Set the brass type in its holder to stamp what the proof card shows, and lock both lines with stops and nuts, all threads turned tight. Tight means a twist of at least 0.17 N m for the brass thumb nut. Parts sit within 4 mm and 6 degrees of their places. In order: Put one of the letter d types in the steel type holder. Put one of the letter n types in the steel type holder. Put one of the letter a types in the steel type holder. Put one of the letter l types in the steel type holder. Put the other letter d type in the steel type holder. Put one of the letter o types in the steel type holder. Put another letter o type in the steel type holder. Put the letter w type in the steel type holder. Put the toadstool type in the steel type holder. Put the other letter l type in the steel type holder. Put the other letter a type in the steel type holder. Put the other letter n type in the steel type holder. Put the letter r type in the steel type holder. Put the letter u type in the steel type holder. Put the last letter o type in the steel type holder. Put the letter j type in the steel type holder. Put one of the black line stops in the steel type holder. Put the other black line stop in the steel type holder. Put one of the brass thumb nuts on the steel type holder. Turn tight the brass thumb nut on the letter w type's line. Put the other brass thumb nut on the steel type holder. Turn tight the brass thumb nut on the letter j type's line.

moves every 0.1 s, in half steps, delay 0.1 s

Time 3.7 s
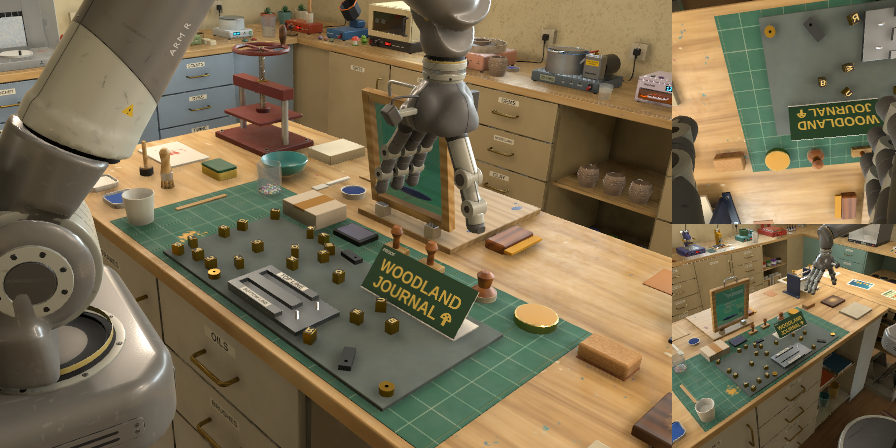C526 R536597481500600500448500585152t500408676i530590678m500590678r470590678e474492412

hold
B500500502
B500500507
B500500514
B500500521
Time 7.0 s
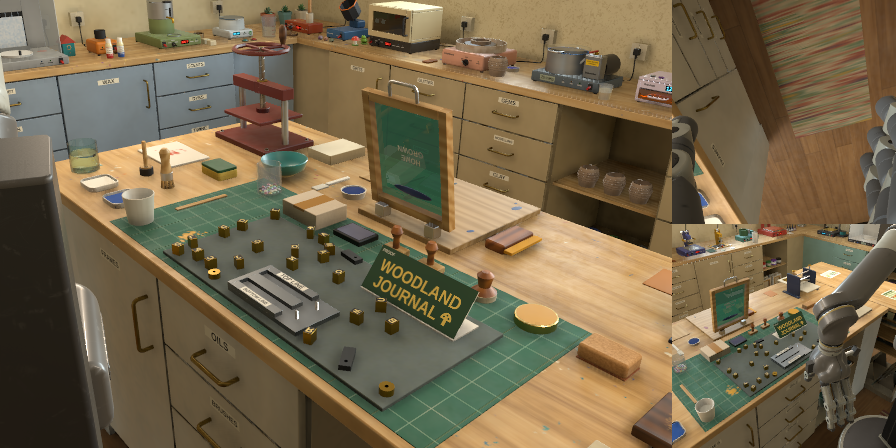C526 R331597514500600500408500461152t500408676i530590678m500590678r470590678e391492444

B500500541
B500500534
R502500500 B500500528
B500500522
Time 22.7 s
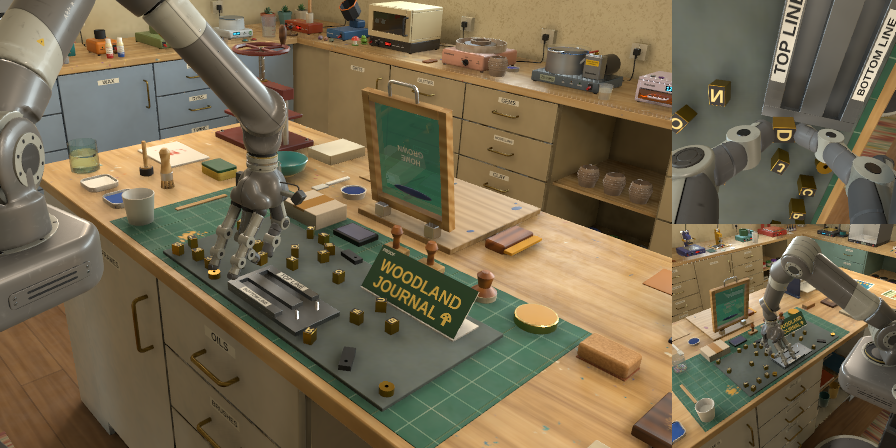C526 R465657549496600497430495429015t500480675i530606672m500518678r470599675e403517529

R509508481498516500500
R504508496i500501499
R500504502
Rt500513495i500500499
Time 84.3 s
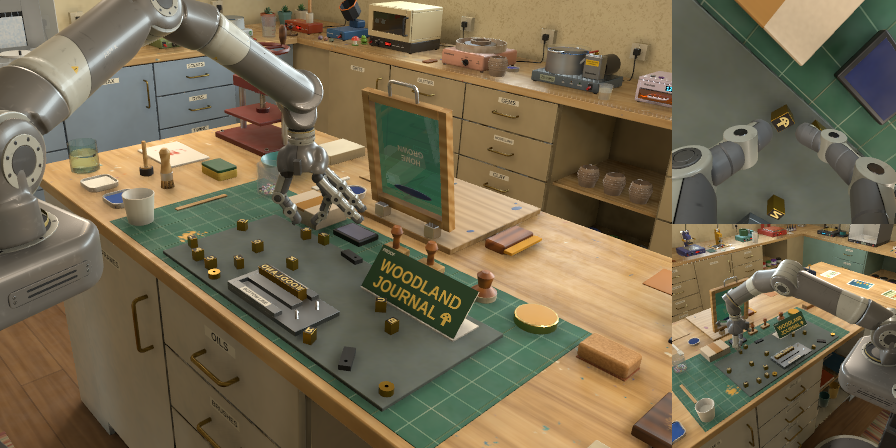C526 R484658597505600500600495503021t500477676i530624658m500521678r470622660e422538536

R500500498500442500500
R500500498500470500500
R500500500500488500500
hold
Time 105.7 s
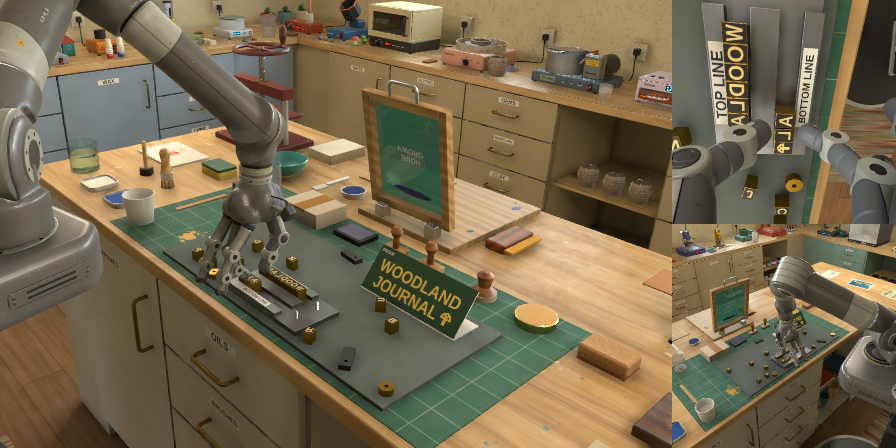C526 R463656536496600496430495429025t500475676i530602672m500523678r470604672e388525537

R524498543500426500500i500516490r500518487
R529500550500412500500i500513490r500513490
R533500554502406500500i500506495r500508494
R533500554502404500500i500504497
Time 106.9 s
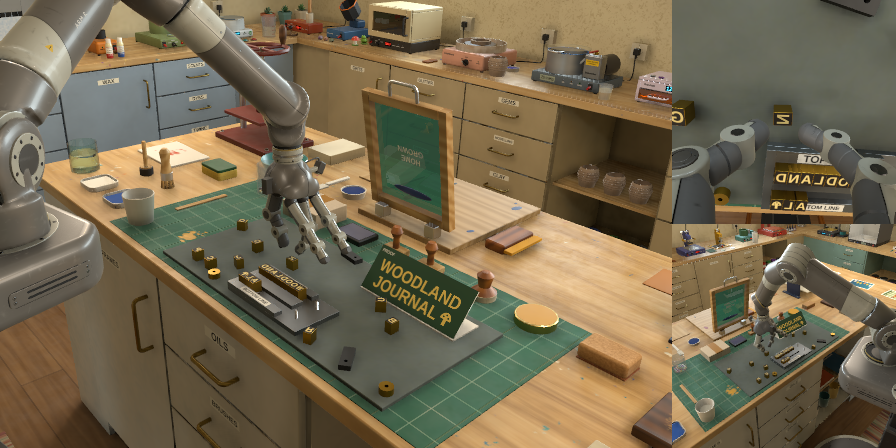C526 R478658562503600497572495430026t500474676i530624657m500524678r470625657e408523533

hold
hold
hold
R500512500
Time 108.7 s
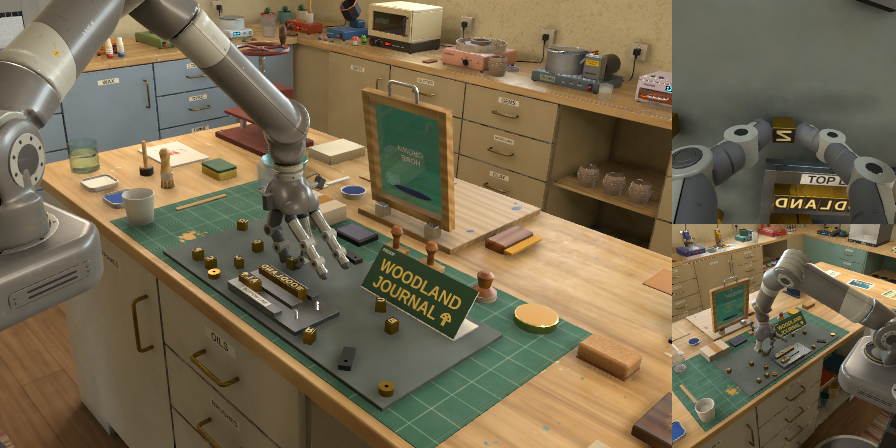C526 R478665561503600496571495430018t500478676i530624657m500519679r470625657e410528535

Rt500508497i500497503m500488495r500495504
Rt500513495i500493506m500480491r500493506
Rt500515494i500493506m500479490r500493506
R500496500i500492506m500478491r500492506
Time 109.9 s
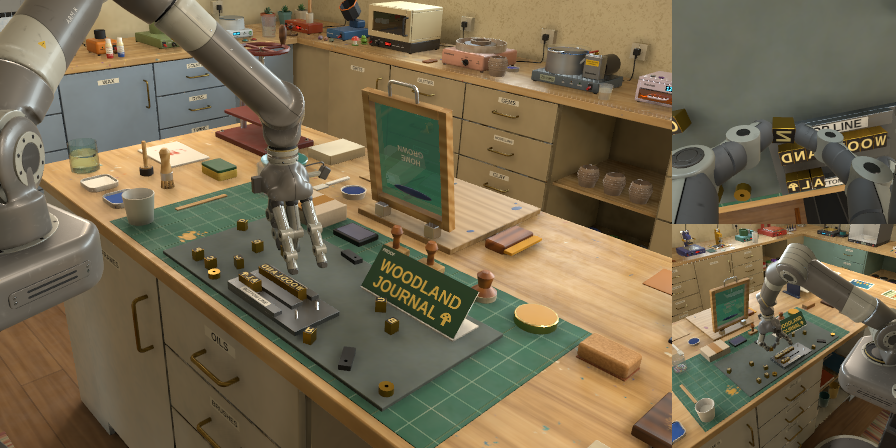C526 R474655552501600495529495404015t500479676i530601674m500518678r470600674e401522534

R474500433500598500500i500498501r500499500
R474498433500598500500
R472498435498598500500
R473500439498592500500i500498501r500498501
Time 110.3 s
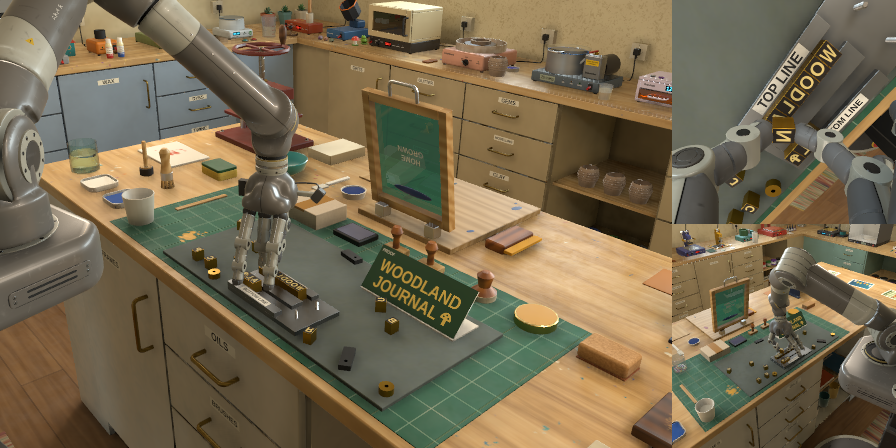C526 R468655538498600496455495411015t500479676i530600674m500518678r470599675e394523535

R481504453500570500500
R488508469500546500500
R493516484498522502500
R498522496498506502500
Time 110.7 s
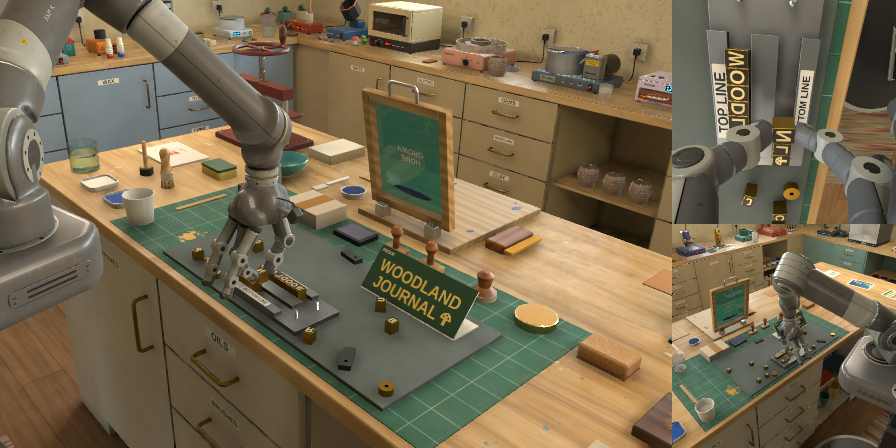C526 R465657530496600497425495434015t500479676i530599675m500518678r470597676e391525537

R500516500
R502506500
R500500500
hold
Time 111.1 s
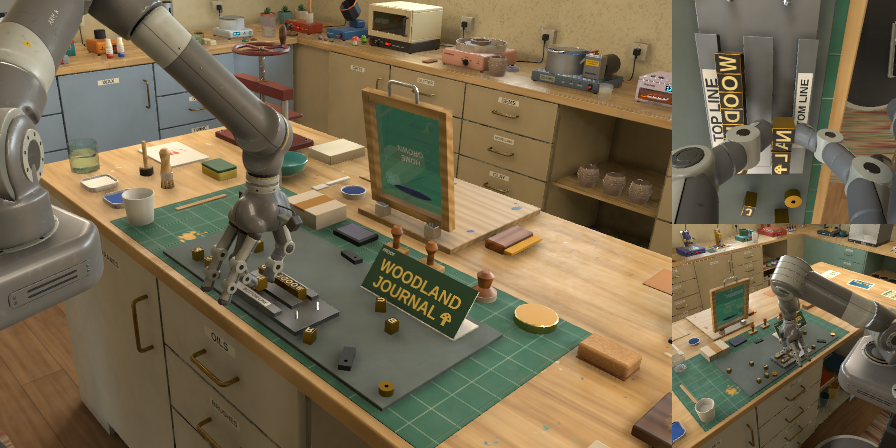C526 R465659530496600497425494435015t500479676i530599675m500518678r470597676e392527538

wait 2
R500502500
R500504502
R498506502
R498508500
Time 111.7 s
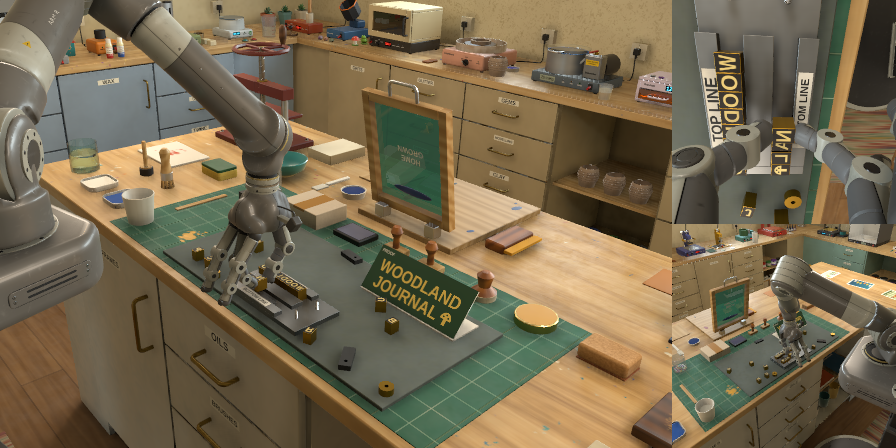C526 R465660531496600497425494434015t500479676i530599675m500518678r470597676e392527538

R498508500
R500506502
R498504502
R498502502
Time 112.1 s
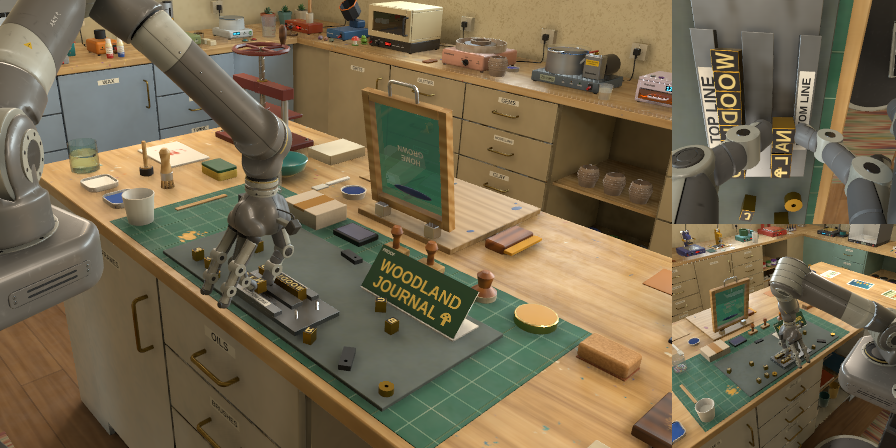C526 R464661531495600496425494434015t500479676i530599675m500518678r470597676e392528539

R498500502
hold
hold
Rt500511496m500484494r500499500
Rt500504499m500494498r500499500
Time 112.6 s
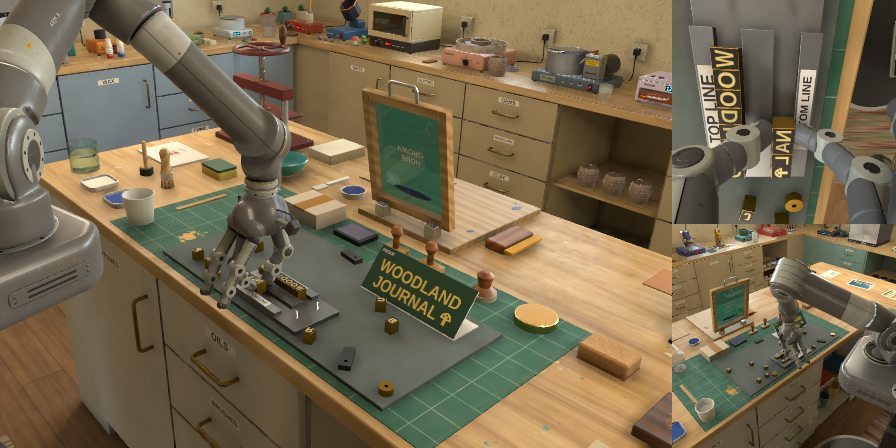C526 R464661531496600496425494434015t500479676i530599675m500518678r470597676e392528539

Rt500499500m500501500r500501500
R500496500t500498500m500502500r500501500
R500488500t500496500m500503500
R504480494t500496500
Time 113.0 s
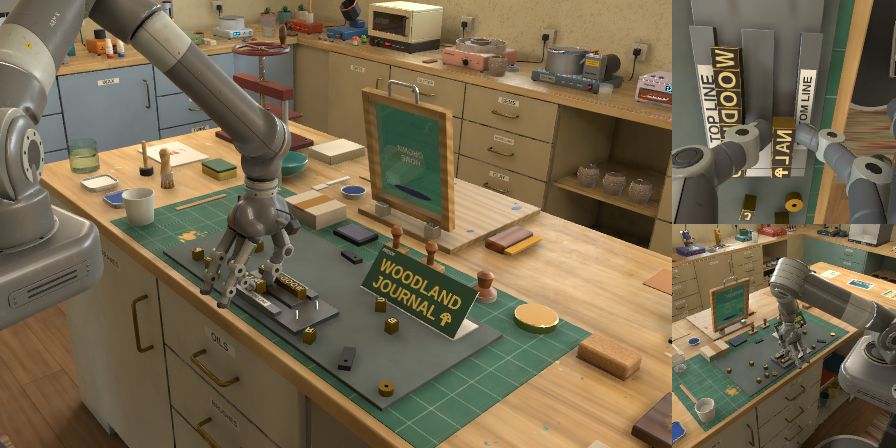C526 R464661531496600497425494434020t500477676i530599675m500520678r470597676e392528538

R520484471500492500500t500498500i500505497m500503500r500505497
R539492444500482500500t500499500i500515491r500514491
R559498417500474500500i500516490r500516490
R572500398500468500500t500499500i500515490r500516489
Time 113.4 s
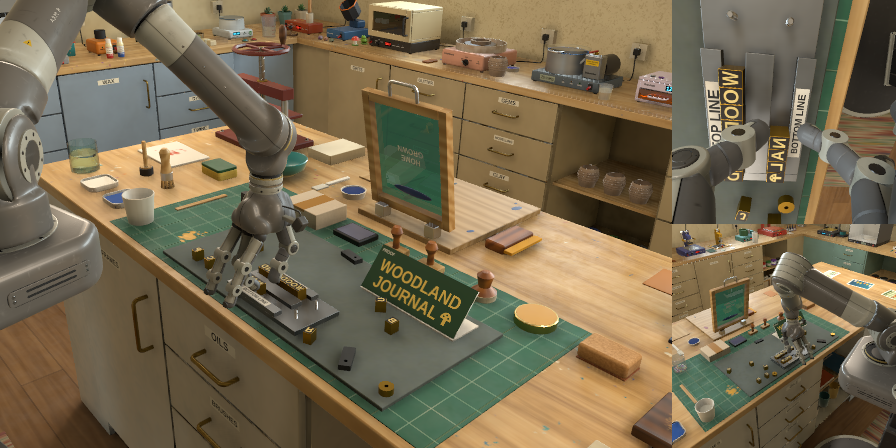C526 R470658523496600496431495428025t500475676i530608670m500523678r470605671e401524535

R576500390500466500500i500512491r500514490
R574500394500468500500i500509492r500511492
R556500419500476498500i500506494r500507494
R535498450500486498500i500504497r500503497
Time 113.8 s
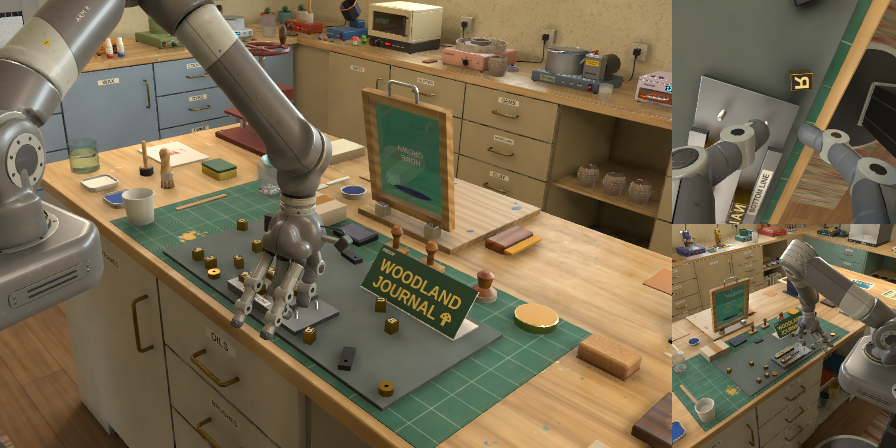C526 R486658500497600496450495413026t500474676i530621660m500523678r470623659e422521527

R515498479i500503497
R504500494500498500500i500505496
R500500500r500501499
hold
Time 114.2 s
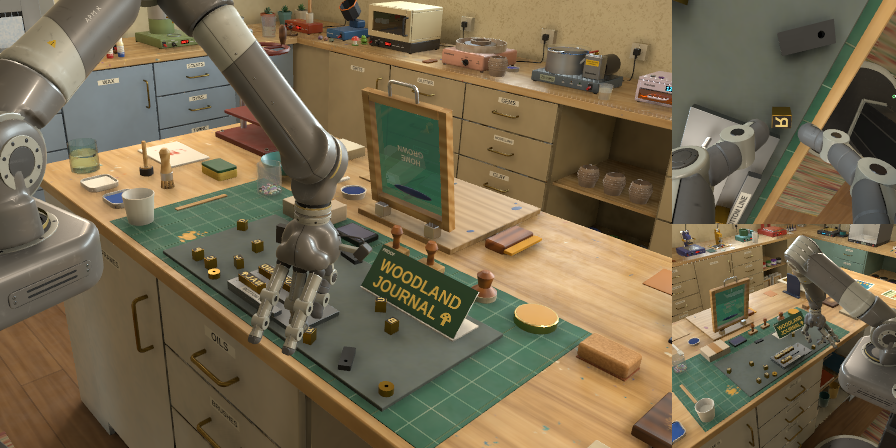C526 R489658495497600496455495411026t500474676i530624658m500523678r470624657e425521525

hold
hold
R500512500498500500500
R500522502
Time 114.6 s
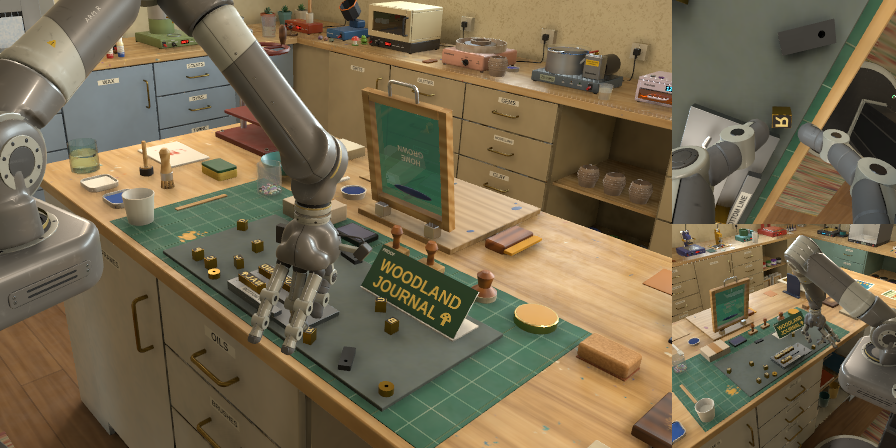C526 R489658495498600496455495411026t500474676i530625657m500523678r470624657e425522526

R500526502
R500526500
R500520500
R500510500
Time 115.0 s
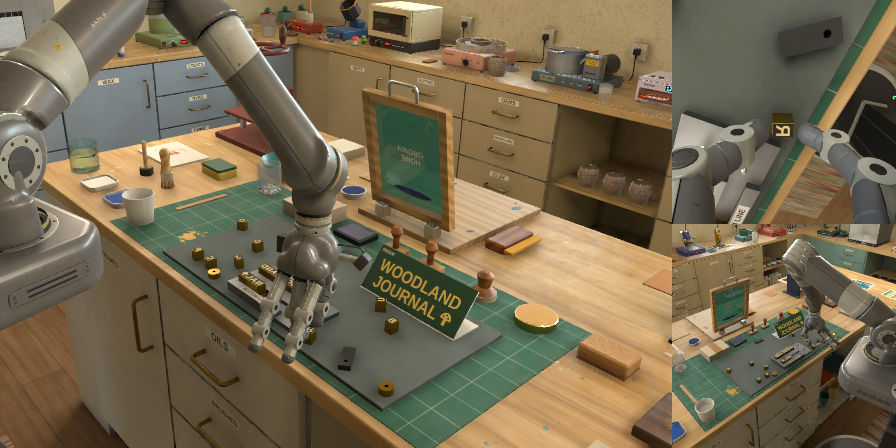C526 R489664495497600495455494411026t500474676i530625657m500523678r470625657e427526527

R500504500
hold
hold
Rt500504500m500495500
Rt500505500m500494500
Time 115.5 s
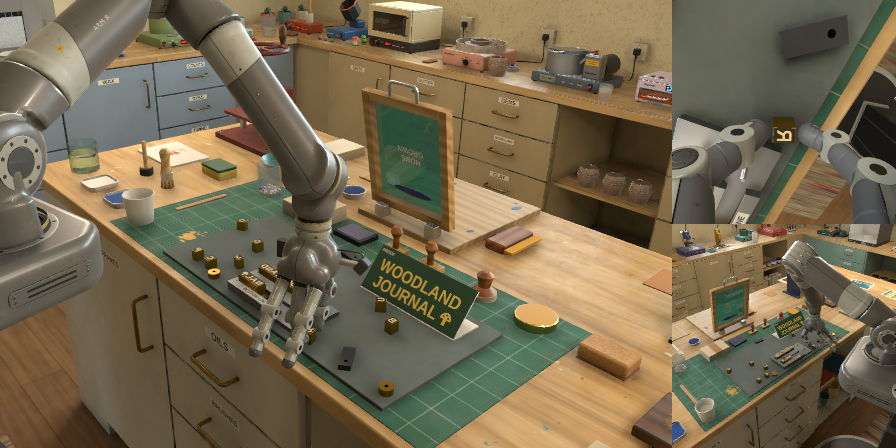C526 R489665496497600495455494411026t500474676i530625657m500523678r470625657e427526527

Rt500505500m500494500
Rt500505500m500494500
Rt500503499m500495498r500500501
Rt500508497i500495504m500487495r500496504
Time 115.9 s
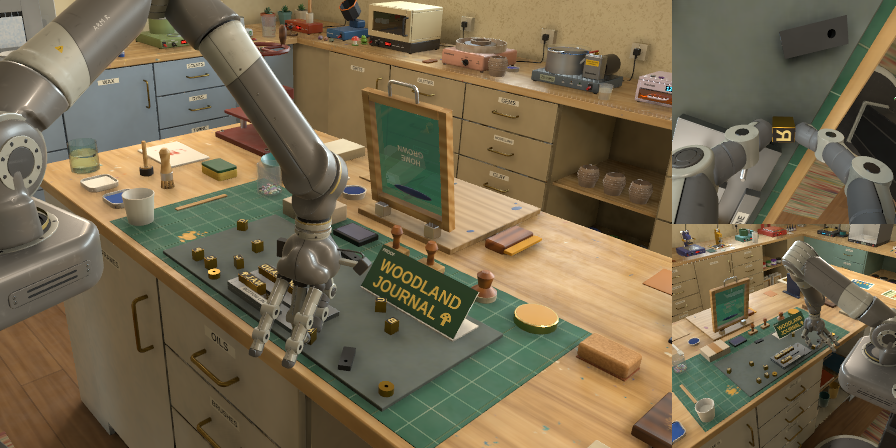C526 R489665496497600495455494411017t500478676i530625657m500519679r470625657e427526527

Rt500513495i500493506m500479491r500493506
Rt500514494i500493506m500478490r500493506
R500496500t500515494i500492506m500477490r500492506
R500480500i500492506r500492506
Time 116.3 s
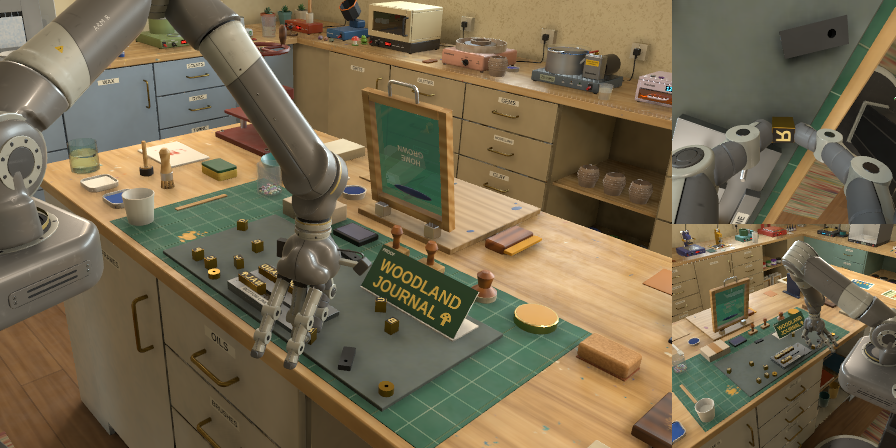C526 R489665496497600495455494411015t500479676i530617663m500517678r470617663e427526527

R500464500i500492506r500492506
R498460502500494500500i500492505r500492505
R494466506500486500500i500492505r500492505
R491480515500464500500i500492505r500492505
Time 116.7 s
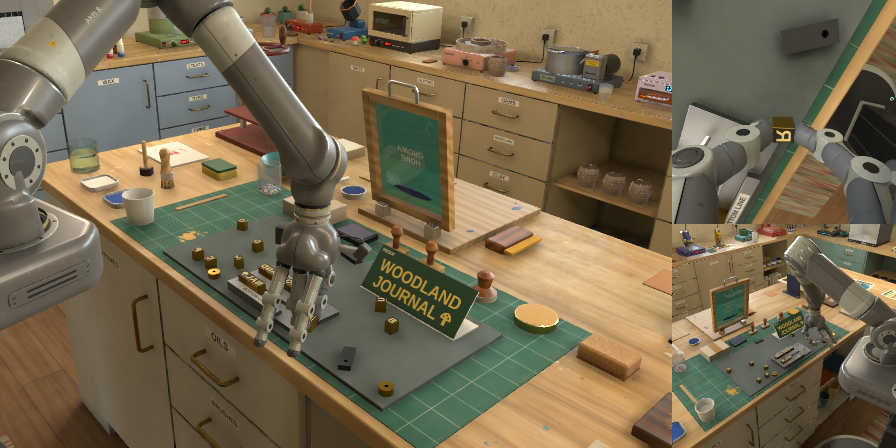C526 R489657496498600495459495409015t500479676i530607670m500517678r470607670e423520525

R483494525500440500500i500492505r500492505
R476500533500418500500
R472500540498404500500
R472498542498398500500
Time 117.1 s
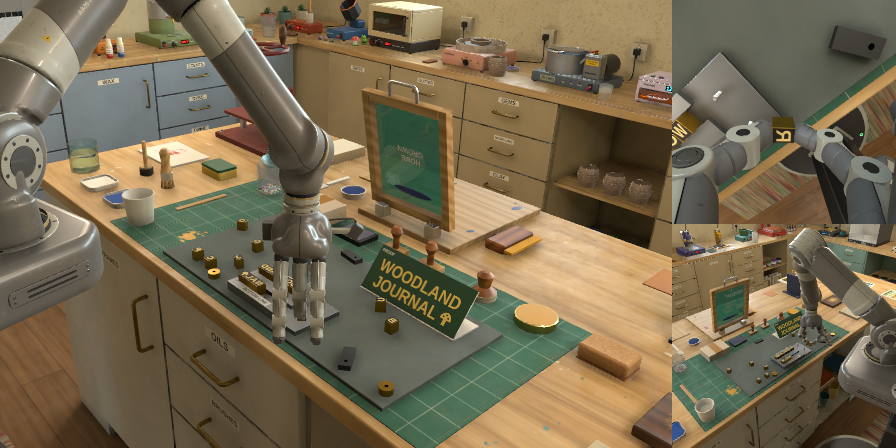C526 R484656503501600494517494402015t500479676i530600675m500517678r470600675e420513521

R470500542500398502500e492466470
R470500540500398502500e498468468
R470500540500396502500e502470466
R470498542502396502500
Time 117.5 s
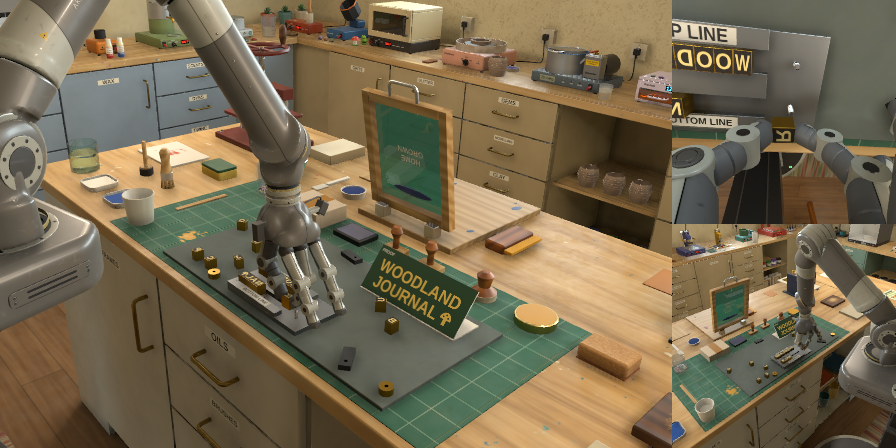C526 R478656512505600496582494443015t500479676i530599675m500517678r470599675e419506514

R470500542502396502500
R472500540500398500500
R472500540500398500500
R474498538500404502500
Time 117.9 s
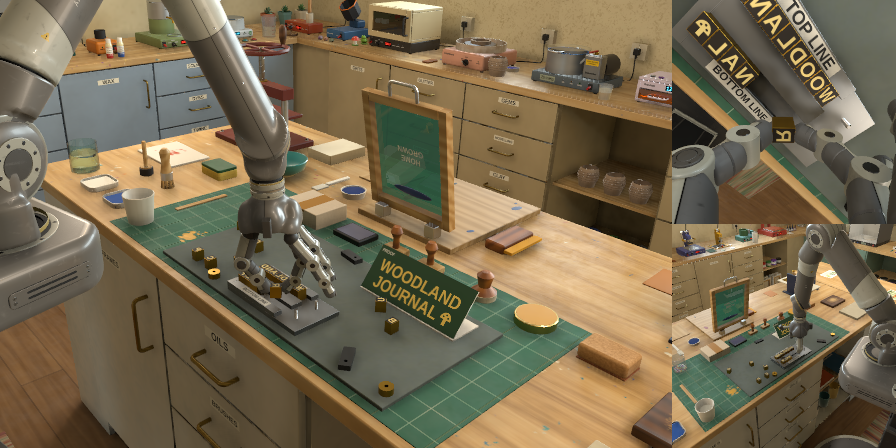C526 R471657521506600500598494519015t500479676i530599675m500517678r470599675e422501507

R478498533500414502500
R483500525502438500500
R489504517502464500500
R494510506500482502500
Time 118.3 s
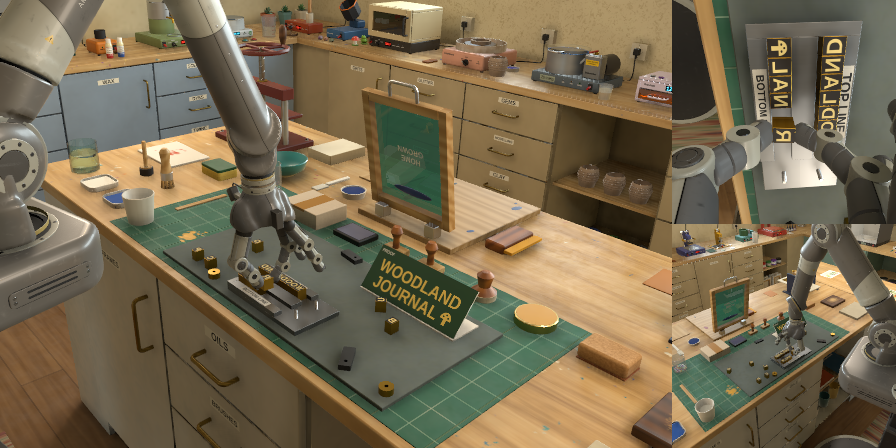C526 R468657527505600503577494563015t500479676i530599675m500517678r470599675e424500503

R498514500
R500510500
R500504500
hold
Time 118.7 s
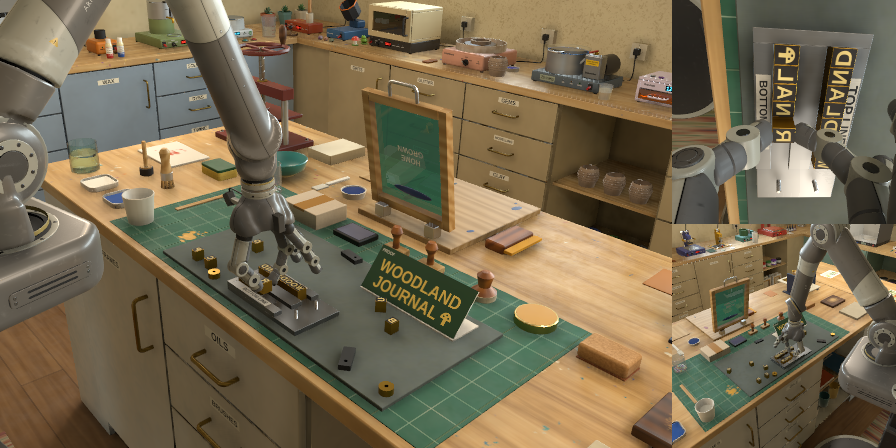C526 R467659527504600503576495565015t500479676i530599675m500517678r470599675e426501504

hold
R500500500
R500502500
R500504500
R500508502
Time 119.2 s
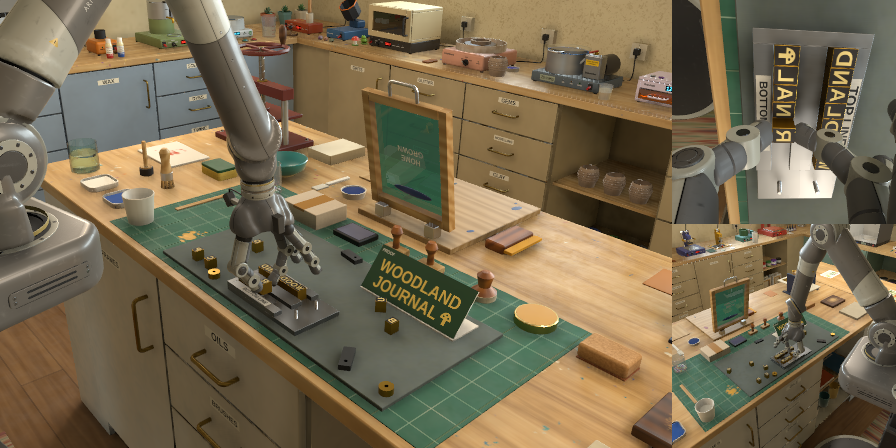C526 R467660527504600503576495565015t500479676i530599675m500517678r470599675e427502504

R500510502
R498508502500500498500
R496504502
R496502502
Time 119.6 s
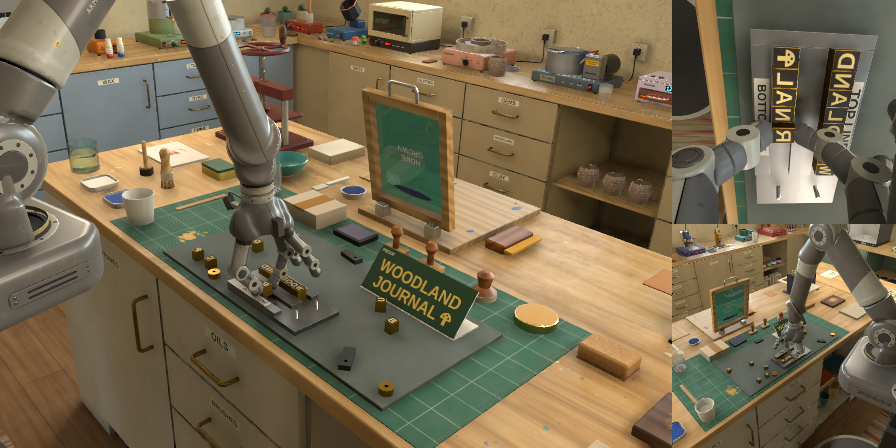C526 R467661528505600503576494565015t500479676i530599675m500517678r470599675e427503505

hold
hold
hold
Rt500507498m500488496
Rt500500499m500499500
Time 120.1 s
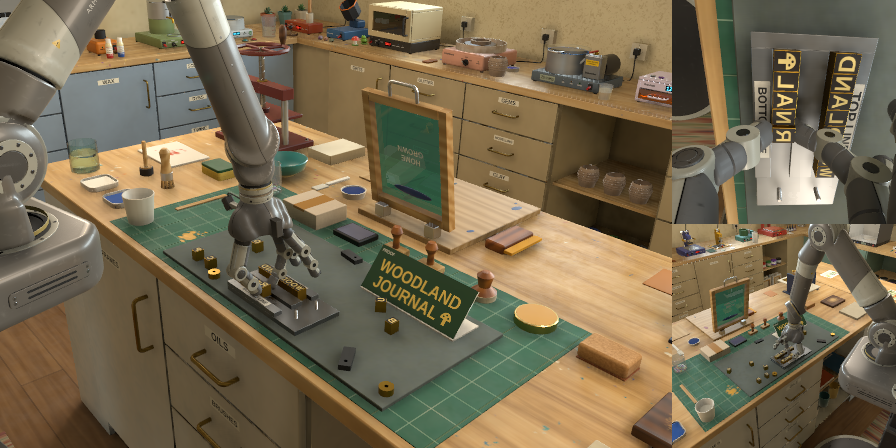C526 R467662528505600503576494565015t500479676i530599675m500518678r470599675e427503506

Rt500498500m500501500
R500496500t500497500m500502500
R500486500t500497500m500503499
R500476500500498500500t500497500m500503499
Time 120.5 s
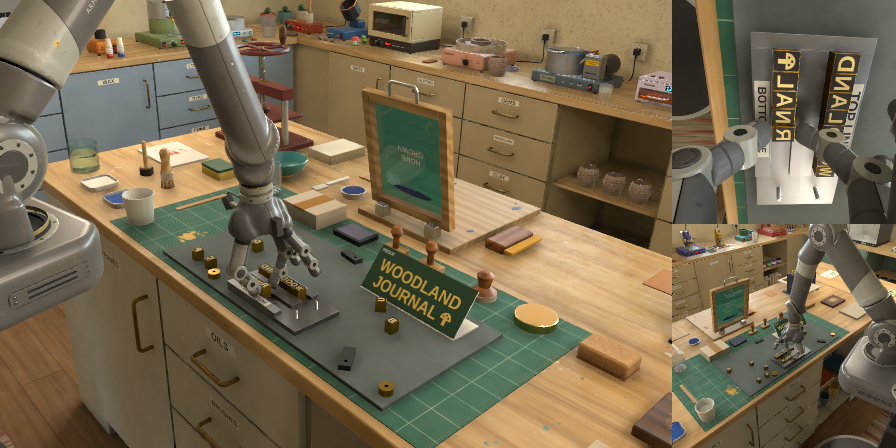C526 R467660528505600503576494565021t500476676i530599675m500520679r470599675e426502505

R506478500500492500500t500498500i500508495m500504500r500508495
R518486499500482500500i500514491m500503500r500514491
R536494494500458502500i500519487r500515490
R556498491500434502500i500515489r500515489
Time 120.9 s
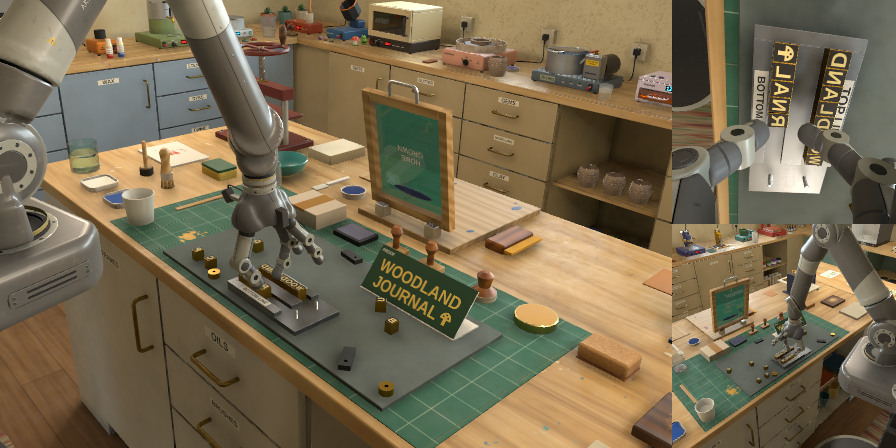C526 R471657528504600504563495577026t500474676i530611667m500524678r470611668e428500501

R571500488500416500500i500512491r500513490
R580500490500406500500i500507494
R582500489500402500500i500504496e570524454
R584500489500400500500i500501499r500502498e566528454
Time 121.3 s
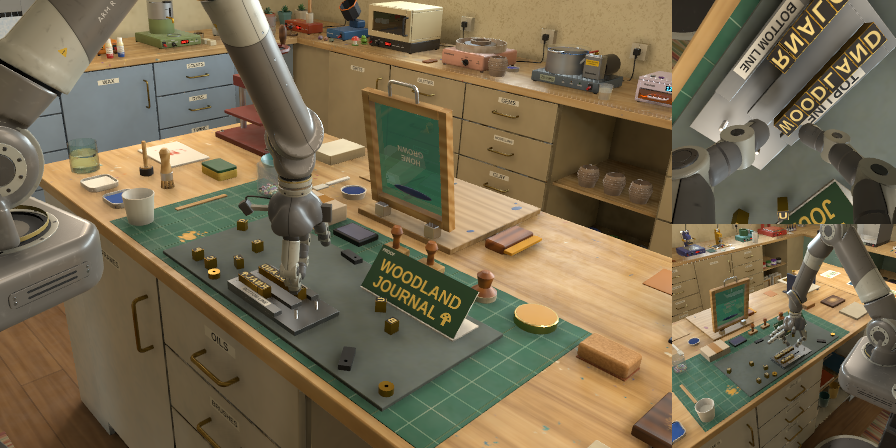C526 R487657525500600505499495600026t500474676i530621660m500524678r470623658e443505491

R584500489500400500500i500505496e564532454
R584500489500400500500i500505496r500501499e562536454
R582500489500402500500e558540457
R580500490500404500500e552542461
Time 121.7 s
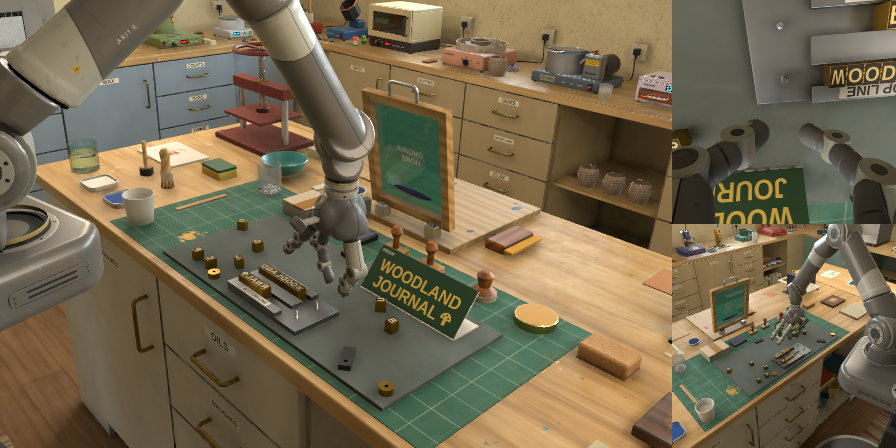C526 R506657523496600503430495571026t500474676i530624657m500524678r470624657e457513481

R576500490502410500500e546542467
R570500490502416500500
R552500493500436498500
R534500496500460498500
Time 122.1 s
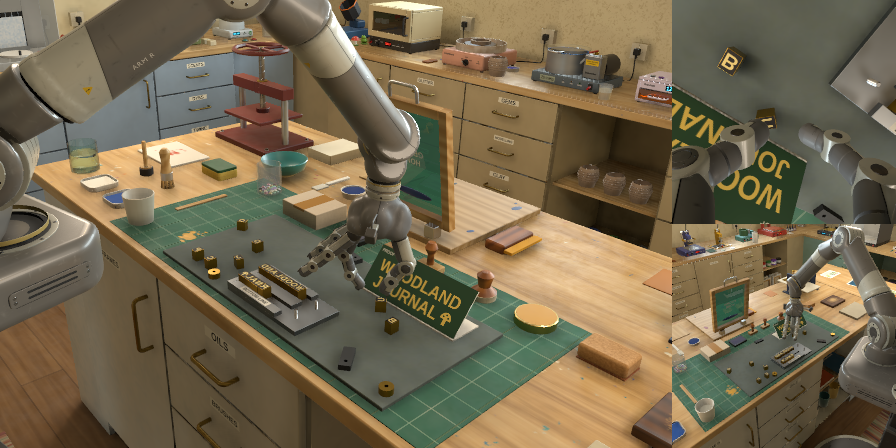C526 R520657521495600501402495518026t500474676i530623658m500524678r470625657e466521475

R516504499500480498500
R504508500
R500506502500500500500
hold
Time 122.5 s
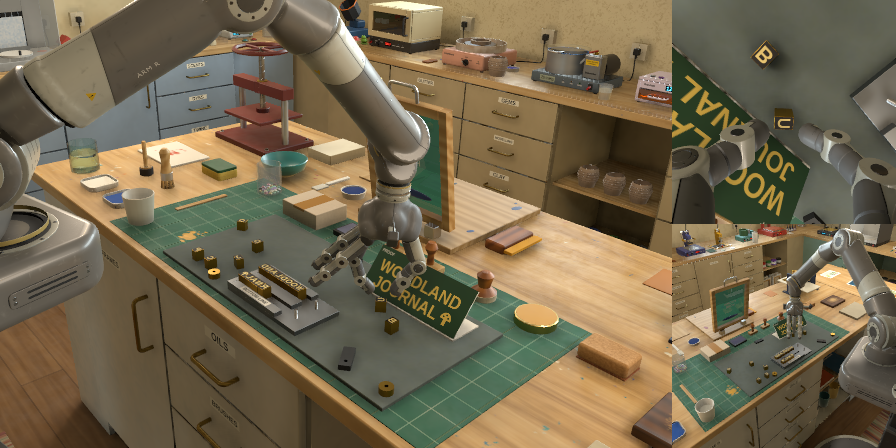C526 R522658521495600500401495509026t500474676i530623658m500524678r470625657e467523475

hold
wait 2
R498504500
R496510502
R496514502
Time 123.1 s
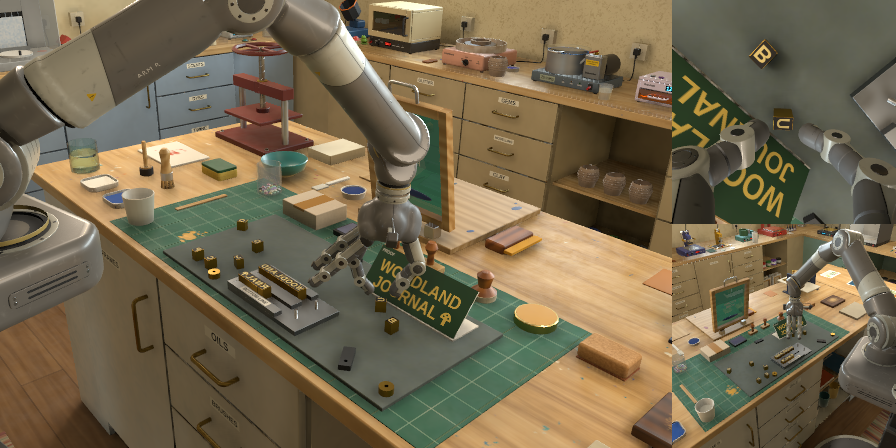C526 R522659521495600501401495509026t500474676i530623658m500524678r470625657e467524475

R498516502
R500520500
R500524500
R500520500
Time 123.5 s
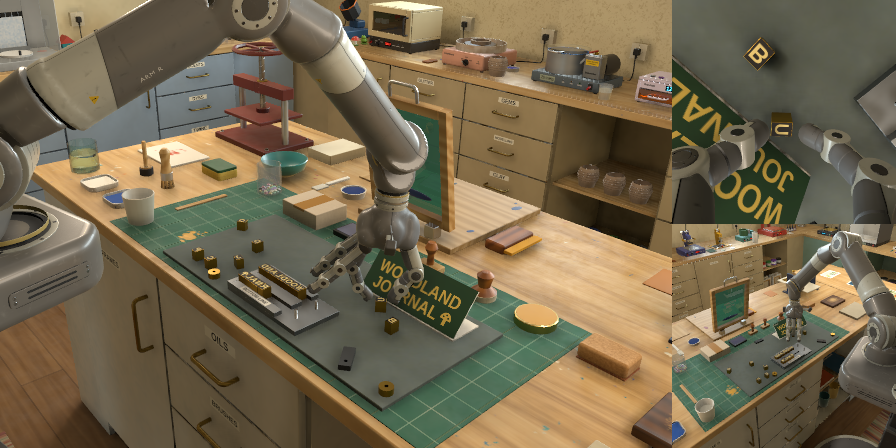C526 R522663521495600500401495509026t500474676i530623658m500524678r470625657e469526476

R500512500
hold
hold
hold
Rt500505500m500495500
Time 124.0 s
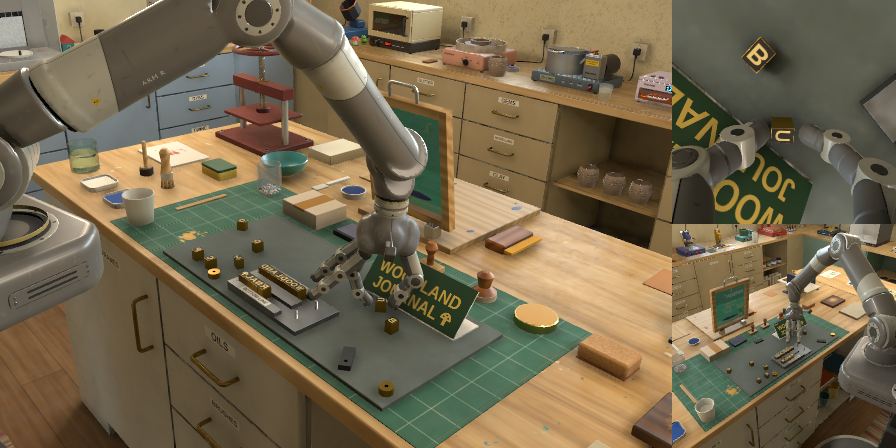C526 R522665521495600500401495509026t500474676i530623658m500524678r470625657e469527476

hold
Rt500505500m500495500
Rt500499500m500495500
Rt500502499m500496498
Rt500508497i500499501m500488495r500495504
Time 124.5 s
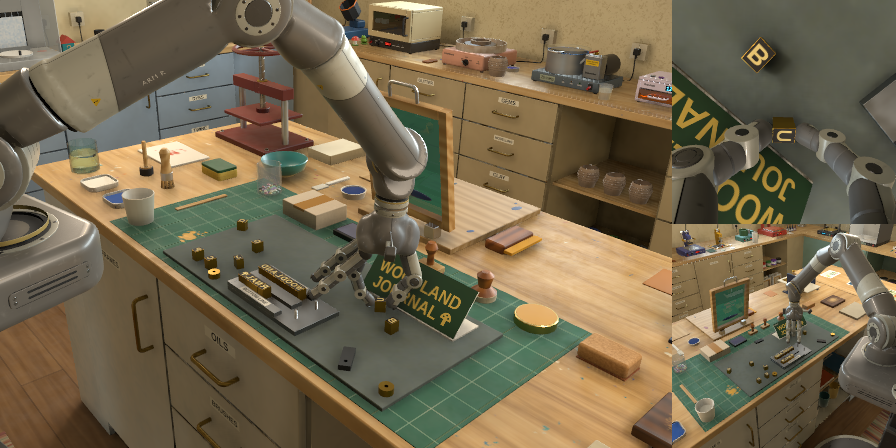C526 R522665521495600500401495509019t500477676i530623658m500519679r470625657e469527476

Rt500514495i500495504m500482492r500493506
Rt500516494i500491507m500480492r500493506
R500490500i500491507r500492506
R500472500t500514495i500492506m500480492r500492506
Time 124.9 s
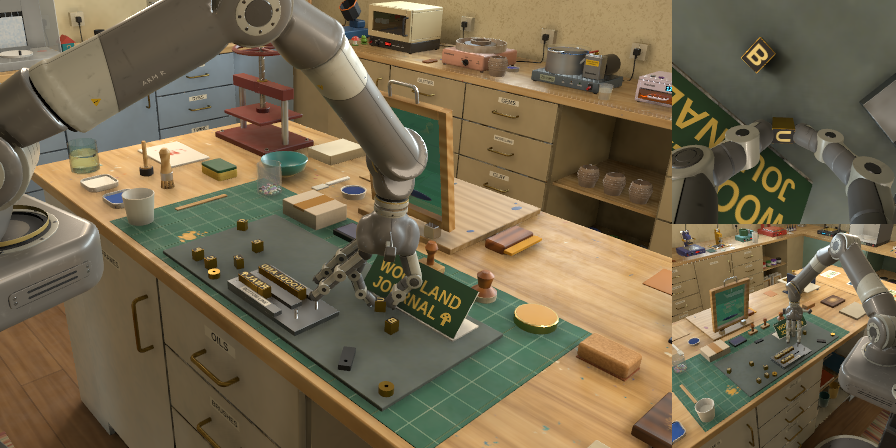C526 R522665521495600500401495509015t500479675i530617664m500518677r470618662e469527476

R498456500500504500500i500492505r500492506
R494452500500508500500i500492505r500492505
R482462501500522500500i500492505r500492505
R464482502500544500500i500492505r500492505
